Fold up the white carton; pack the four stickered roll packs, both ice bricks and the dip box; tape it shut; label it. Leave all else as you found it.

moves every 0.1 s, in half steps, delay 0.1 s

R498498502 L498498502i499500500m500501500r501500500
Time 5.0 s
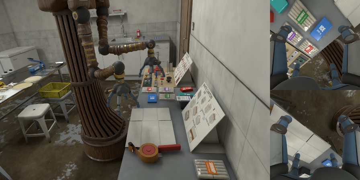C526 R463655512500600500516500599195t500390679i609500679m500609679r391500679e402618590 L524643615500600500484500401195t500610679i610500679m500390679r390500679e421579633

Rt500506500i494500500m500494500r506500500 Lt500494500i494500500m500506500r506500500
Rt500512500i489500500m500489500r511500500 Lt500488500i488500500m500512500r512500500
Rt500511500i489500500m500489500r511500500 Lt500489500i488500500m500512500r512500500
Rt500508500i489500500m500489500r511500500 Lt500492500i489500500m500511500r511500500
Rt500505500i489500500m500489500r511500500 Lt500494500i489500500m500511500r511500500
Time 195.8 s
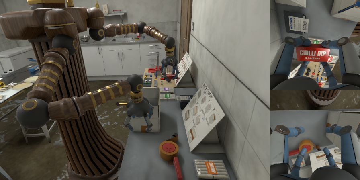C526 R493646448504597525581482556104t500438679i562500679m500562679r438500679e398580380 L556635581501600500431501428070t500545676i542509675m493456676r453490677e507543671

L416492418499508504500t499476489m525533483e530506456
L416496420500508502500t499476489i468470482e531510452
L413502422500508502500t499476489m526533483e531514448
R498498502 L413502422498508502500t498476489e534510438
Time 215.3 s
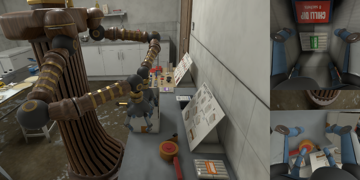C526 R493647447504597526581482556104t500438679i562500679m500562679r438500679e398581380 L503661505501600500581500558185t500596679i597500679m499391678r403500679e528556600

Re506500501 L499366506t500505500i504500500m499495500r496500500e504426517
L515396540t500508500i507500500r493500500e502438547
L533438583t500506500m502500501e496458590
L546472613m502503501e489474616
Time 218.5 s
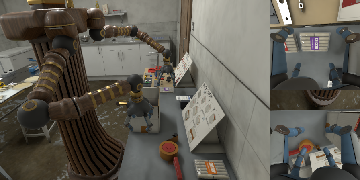C526 R493646448504597525581482556104t500438679i562500679m500562679r438500679e398581380 L561672640499600500583500556188t500604679i604500679m500396679r396500679e485552692

hold
hold
L498534500
L496570501e510546483
L496576501e511548481
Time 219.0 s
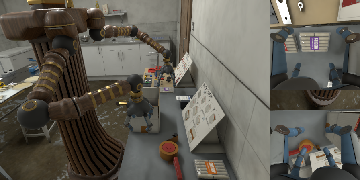C526 R493646448504597525581482556104t500438679i562500679m500562679r438500679e398581380 L561675640499600500583500556188t500604679i604500679m500396679r396500679e486554691

L498562500e508542483
L496552499e506538485
L498540500t500498500i497500500m500503500r503500500e504530488
L498524500t500492500i491500500m500509500r509500500e501520492
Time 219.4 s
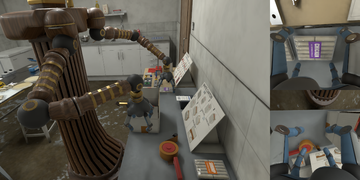C526 R493646448504597525581482556104t500438679i562500679m500562679r438500679e398581381 L561690640499600500583501556188t500604679i604500679m500396679r396500679e487563688

Lt500489500i488500500m500512500r512500500e501508496
Lt500490500i488500500m500512500r513500500
Lt500493500i488500500m500513500r513500500
Lt500494500i487500500m500513500r514500500
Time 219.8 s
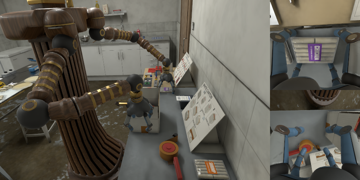C526 R493646448504597525581482556104t500438679i562500679m500562679r438500679e398581381 L561693640500600500583500556168t500594679i593500679m500407679r407500678e487565688

Lt500494500i495500501m500500501r514500501
Lt500499501i490499501m501510501r510501501
Lt500486502i470499500m501530500r529501500
Lt500472501i451499495m501550495r547501496
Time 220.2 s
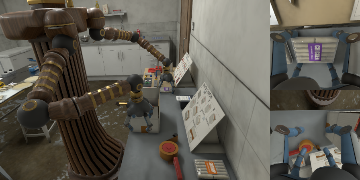C526 R493646448504597525581482556104t500438679i562500679m500562679r438500679e398581381 L561693640500600500583500556160t500590679i589501678m499411679r413499678e487565687

Lt500466499i447497493m503552493r551502493
Li450494493m506548493r548505493
L498504502i453489493m510544493r547511493
L498498502i454487493m511544493r547513493
